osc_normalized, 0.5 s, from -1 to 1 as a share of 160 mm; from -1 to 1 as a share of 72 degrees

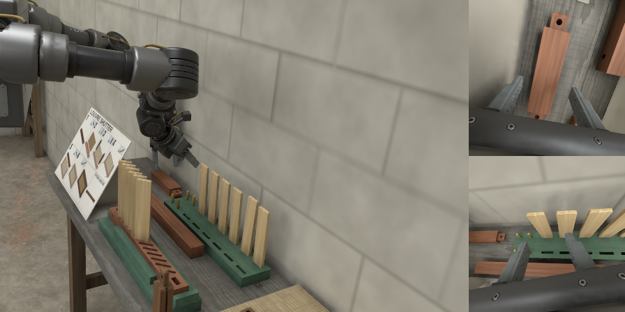R 571 54 257, 63 30 -71, 43 -90 0, 56. L 583 417 87, 4 -17 -98, -97 -23 1, 72. Base. Camera 214 -1238 790, 34 87 -35, 94 -33 10

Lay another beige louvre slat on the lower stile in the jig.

[0.292, 0.267, -0.182, -0.002, 0.000, -0.136, -0.01, 0.000, 0.000, 0.000, 0.000, 0.000, 0.000, -0.31, 0.000, 0.000, 0.000]
